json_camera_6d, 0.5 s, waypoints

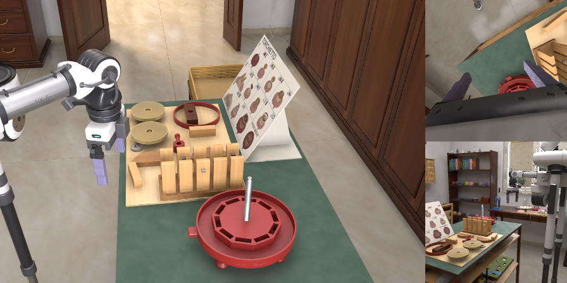R -221 46 980, -2 83 56, 14 -56 82, 110. Base. Camera 858, 2 -83 -56
{"arm": {"position": [-0.221, 0.046, 0.980], "rotation": [-0.990, -0.092, 0.103, 0.137, -0.557, 0.819], "gripper": 0.110}, "base": [0.000, 0.000, 0.000]}

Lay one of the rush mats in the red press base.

{"arm": {"position": [-0.193, -0.046, 1.160], "rotation": [-0.959, -0.178, 0.220, 0.282, -0.540, 0.793], "gripper": 0.110}, "base": [0.000, 0.000, 0.000]}
